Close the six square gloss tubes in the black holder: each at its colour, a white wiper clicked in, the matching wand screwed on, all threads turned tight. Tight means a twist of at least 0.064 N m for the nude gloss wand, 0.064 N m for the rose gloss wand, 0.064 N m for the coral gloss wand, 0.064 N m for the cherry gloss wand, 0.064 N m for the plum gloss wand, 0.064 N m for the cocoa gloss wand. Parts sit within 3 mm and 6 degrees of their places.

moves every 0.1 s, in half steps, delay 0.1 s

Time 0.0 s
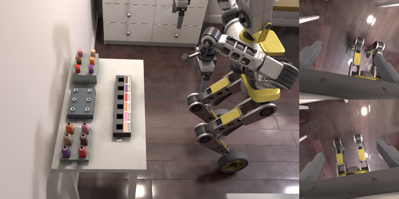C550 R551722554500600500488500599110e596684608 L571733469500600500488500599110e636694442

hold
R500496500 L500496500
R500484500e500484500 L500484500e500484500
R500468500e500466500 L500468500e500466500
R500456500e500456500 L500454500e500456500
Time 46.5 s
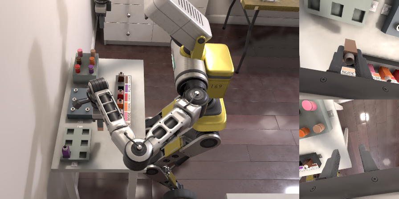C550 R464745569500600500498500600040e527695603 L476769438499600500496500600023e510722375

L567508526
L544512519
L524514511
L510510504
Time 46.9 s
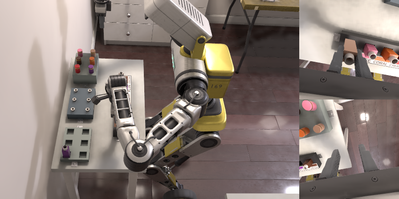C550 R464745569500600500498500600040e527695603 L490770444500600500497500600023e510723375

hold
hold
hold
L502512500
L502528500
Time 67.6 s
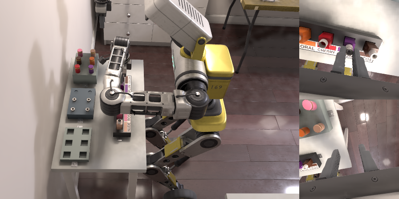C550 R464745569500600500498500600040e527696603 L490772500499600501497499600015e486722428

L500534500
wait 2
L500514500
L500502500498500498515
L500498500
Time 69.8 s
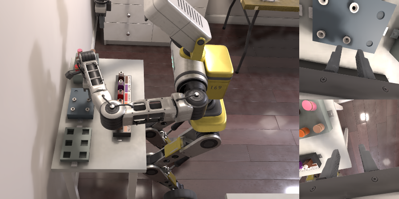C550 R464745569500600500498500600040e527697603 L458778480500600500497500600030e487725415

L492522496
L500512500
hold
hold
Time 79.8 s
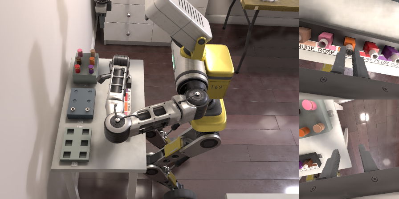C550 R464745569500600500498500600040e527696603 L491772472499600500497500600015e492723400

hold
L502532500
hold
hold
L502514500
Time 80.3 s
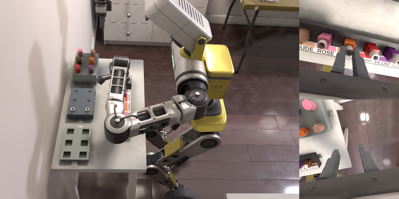C550 R464745569500600500498500600040e527696603 L491773472499600500497500600015e492724400

L502502500500500498515
L502498500500500498500
hold
hold
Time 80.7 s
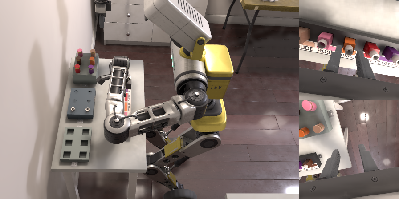C550 R464745569500600500498500600040e527696603 L491773472500600500497500600030e492724400

hold
L498498500
L496494498
L482490496
L462490491
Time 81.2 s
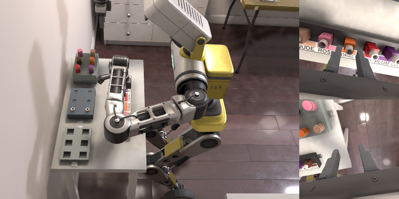C550 R464745569500600500498500600040e527696603 L490772472500600500497500600030e492723400

L428500484
L399514478
L389528475e500506500
L393536475
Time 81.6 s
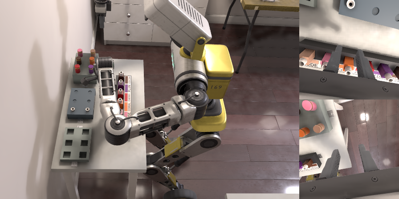C550 R464745569500600500498500600040e527696603 L476772469500600500497500600030e492724399

L412536480
L436536486
L464530493
L484524498
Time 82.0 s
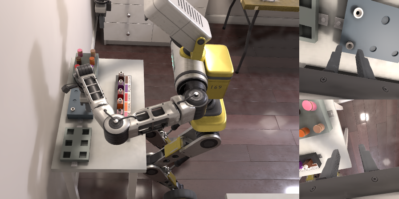C550 R464745569500600500498500600040e527696603 L458780465501600500497500600030e492726401

L494512500
L498504500
hold
hold
L500500500500500500470
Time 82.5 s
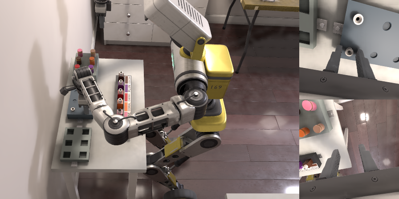C550 R464745569500600500498500600040e527696603 L455783464500600500497500600030e491728402

hold
hold
hold
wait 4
L500488500
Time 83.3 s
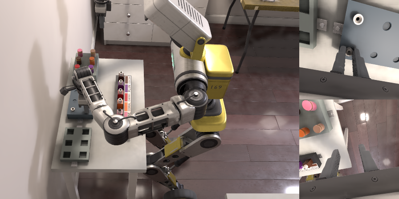C550 R464745569500600500498500600040e527696603 L455783464500600500497500600015e491728402

L500466500
L522448497
L562440489
Re500498500 L596446482e523472453
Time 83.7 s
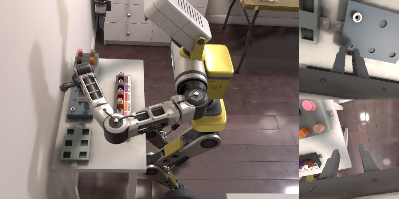C550 R464745569500600500498500600040e527696603 L457777464500600500497500600015e492725401

L616456481e525476453
L616472481e525482459
L602486482
L576500486
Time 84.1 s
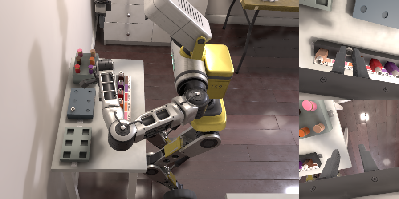C550 R464745569500600500498500600040e527696603 L480767460499600500497500600015e497720391

L546510491
L524512497
L510508500
hold
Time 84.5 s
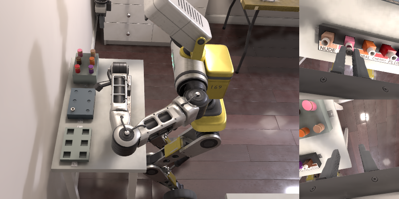C550 R464745569500600500498500600040e527696603 L491768458500600500497500600015e499721387

hold
hold
L500506500
L498514500
L498518500
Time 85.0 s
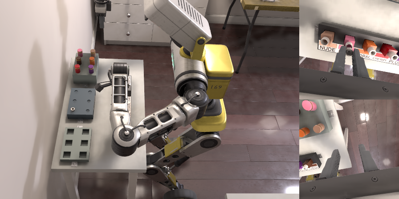C550 R464745569500600500498500600040e527696603 L491769458500600500497500600015e499721387

L500520500
L500518500
L500520500
L500522500
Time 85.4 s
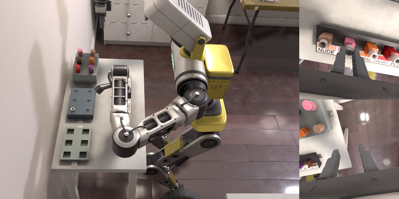C550 R464745569500600500498500600040e527696603 L491771458500600500497500600015e499723387

L500526500
L500530500
L500530500
hold
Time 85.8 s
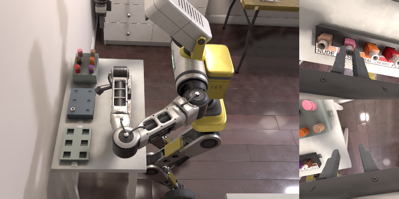C550 R464745569500600500498500600040e527696603 L491773458499600500497500600015e499724387

hold
L502514500
L502502500500500498515
L502498500
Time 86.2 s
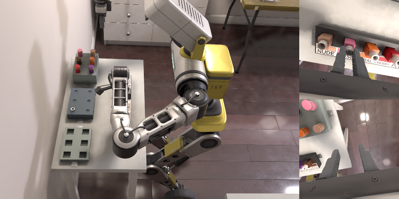C550 R464745569500600500498500600040e527696603 L491773458499600500497500600015e499724387

hold
L500498500
hold
L500496500
L498494500
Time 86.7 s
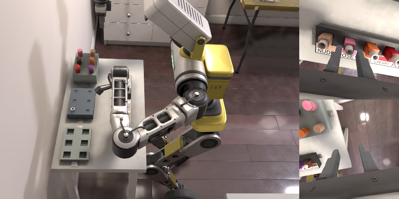C550 R464745569500600500498500600040e527696603 L491773458500600500497500600030e499724387

L482490502
L458490505
L424496508
L394506511
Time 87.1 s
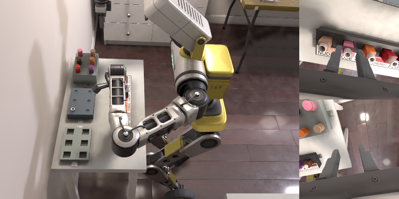C550 R464745569500600500498500600040e527696603 L487771459500600500497500600030e499723388

L378516513
L374524515e471500553
L378528513
L386530511
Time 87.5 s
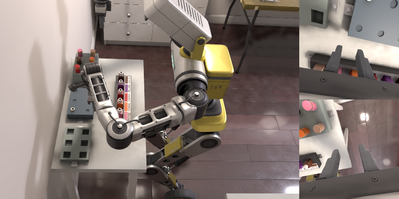C550 R464745569500600500498500600040e527696603 L462774462501600500497500600030e493724397

L406532510
L430532508
L458526505
L478522501
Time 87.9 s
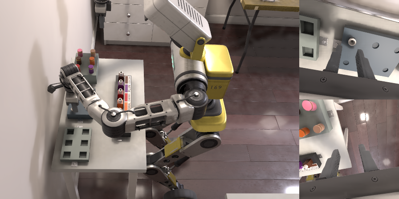C550 R464745569500600500498500600040e527696603 L442780464501600500497500600030e489726409

L492514500
hold
hold
L500500500500500500470
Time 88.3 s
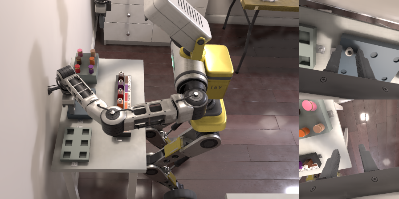C550 R464745569500600500498500600040e527696603 L439783464500600500497500600030e488728411

hold
hold
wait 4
L500498500
L500494500
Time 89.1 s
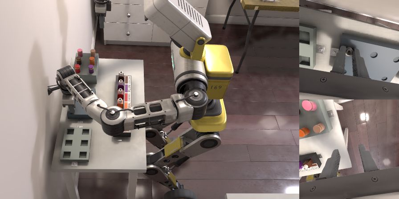C550 R464745569500600500498500600040e527696603 L439783464500600500497500600015e488728411

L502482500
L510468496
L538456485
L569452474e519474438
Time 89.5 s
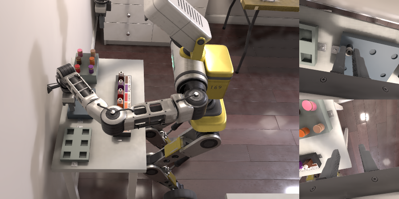C550 R464745569500600500498500600040e527696603 L440779464500600500497500600015e489726410

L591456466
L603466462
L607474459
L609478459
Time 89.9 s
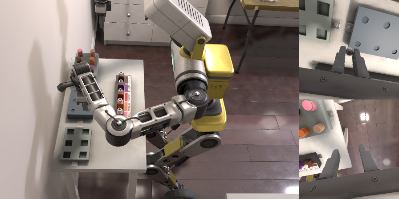C550 R464745569500600500498500600040e527696603 L458770457499600500497500600016e495722395

L607484461
L601490462e545492443
L585496468e539492457
L569504474
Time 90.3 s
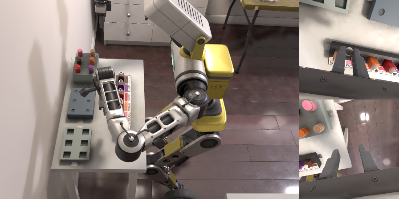C550 R464745569500600500498500600040e527696603 L480766449499600500497500600015e504721381

L546510483
L526512491
L512508496
hold
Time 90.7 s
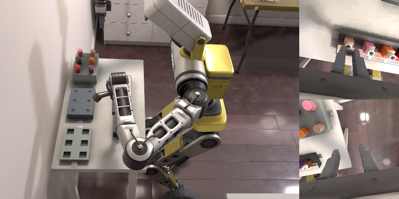C550 R464745569500600500498500600040e527696603 L491768445500600500497500600015e510721375

hold
hold
L500508500
L502516500
L502520500
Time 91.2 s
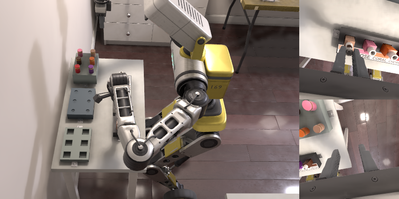C550 R464745569500600500498500600040e527696603 L492768444500600500497500600015e510722375

L500518500
L500518500
L500520500
L500522500
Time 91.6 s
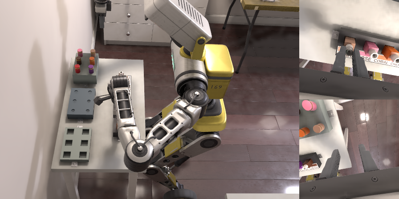C550 R464745569500600500498500600040e527696603 L492772444500600500497500600015e510723375

L500526500
L500530500
L500528500
L500530500
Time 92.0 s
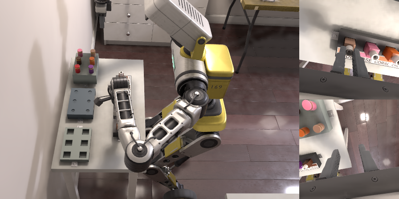C550 R464745569500600500498500600040e527696603 L492773444499600500497500600015e510724375

hold
hold
R494498482 L500514500
R489498460 L500502500500500498525
R484510428 L500498500
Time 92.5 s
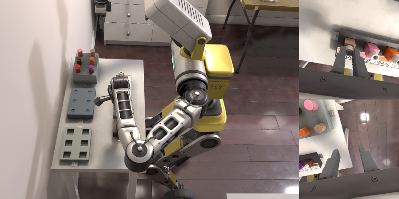C550 R464745566500600500498500600040e526696603 L492773444500600500497500600015e510724375

R480524404
R479534387e437476445 L500496500
R479542383e434480434 L500492500
R479548385e434488428 L500478500
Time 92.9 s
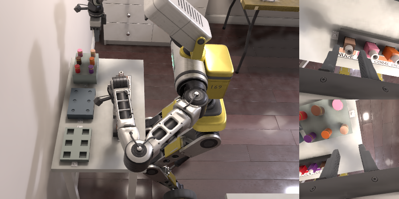C550 R460749548500600500498500600040e516691594 L492773445500600500497500600040e510724375

R479554387 L500462498
R480558398 L496436492
R482564414 L490416480
R489566450 L479426449
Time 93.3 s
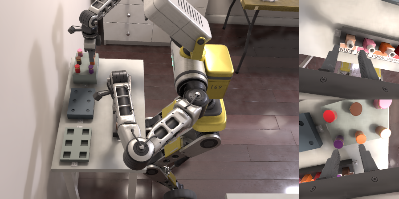C550 R455762522500600501498499600040e501691578 L491762443500600500497500600040e510720375

R496562484 L466448417e551484461
R498546500 L458466399e559490459
R498530502 L456476395
R500516500 L455482393
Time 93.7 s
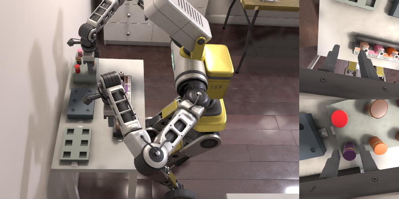C550 R454774518500600500498500600040e496696573 L484751425500600501497499600040e519716368

L455482393
L456484397
L458484403
L464486415
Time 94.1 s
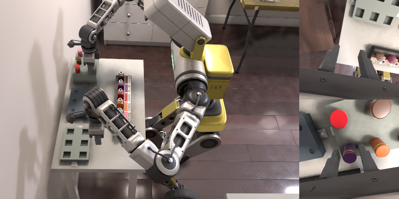C550 R454775518500600500498500600040e495697573 L474747403500600501497499600040e528717363

L472490433
L481492454
L487496472
L492498486
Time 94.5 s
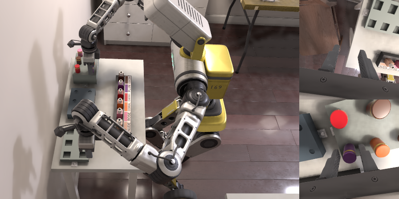C550 R454775518500600500498500600040e495697573 L469745391500600501497499600040e530717362

hold
hold
hold
hold
R500500500500500500480
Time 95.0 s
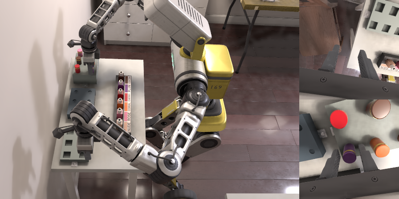C550 R454775518500600500498500600040e495697573 L468744389500600500497500600040e530717362

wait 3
R500500500500500500495
hold
hold
R500496500
R500492500e502490498
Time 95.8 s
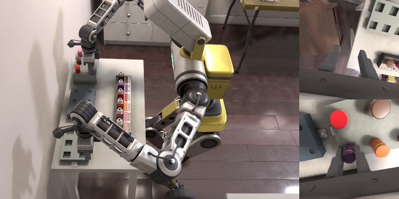C550 R454775518500600500498500600023e495697573 L468744389500600500497500600040e530717362

R500480500e504484496
R500464500
R500436500
R506414496500494500500
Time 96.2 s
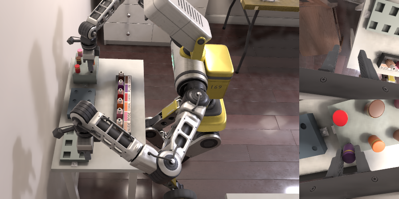C550 R454769518500600500498500600023e497694573 L468745389500600500497500600040e530717362

R536416483500462500500
R569434468500428500500e522470507
R589454456500412500500e518474502
R597470452500410498500e510482498
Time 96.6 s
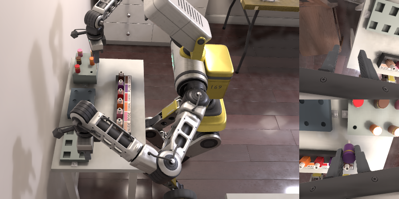C550 R462754514499600500471500596023e501688574 L468745389500600500497500600040e530717362

R597484452500412498500
R593494454500418500500
R577506462500432500500
R559516471500448498500e490500484
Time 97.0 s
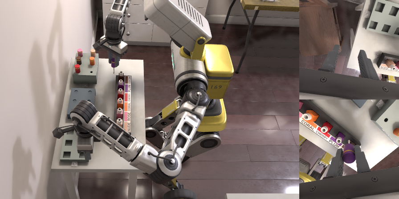C550 R484749503499600500415499553023e502685573 L468744389500600500497500600040e530717362

R532522485500470498500
R512522494
R502514500
hold
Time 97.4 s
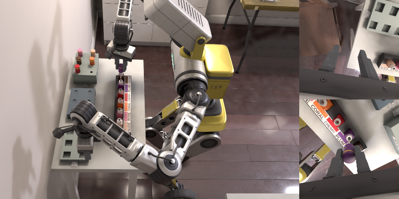C550 R490754500500600500407500536023e500686571 L468745389500600500497500600040e530717362

R498500500
hold
hold
hold
R500516500
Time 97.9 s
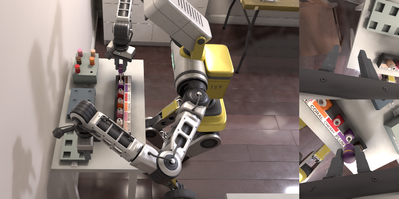C550 R490754500500600500407500536023e500686571 L468745389500600500497500600040e530717362

R498534500
R498550500
R500558500
R502558500e486518492
